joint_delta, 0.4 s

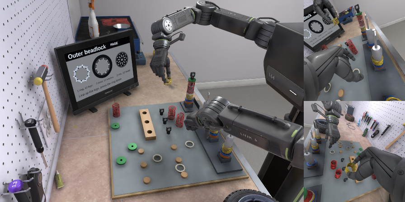R joints 103 54 -104 96 126 -55 -17, 512 -154 187, -27 20 -94, 59 81 0, 16, tips 12 19 104, 12 56 105, 6 38 54, -9 35 49, -18 34 44. L joints 91 45 -105 109 110 -42 -12, 436 53 89, -26 -10 -96, -36 93 0, 31, tips 13 -9 104, 13 -69 105, 5 -37 59, -8 -35 52, -18 -33 46. Torso joints 767. Base. Camera 717 581 601, -16 -81 -57, -98 18 3

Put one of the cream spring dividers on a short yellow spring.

R525460540645555447455485t500508498i501492498m500500500r500500500l500500500 L442418551234530461281501t500500500i500500500m500500503r499500502l500500503 B500500500
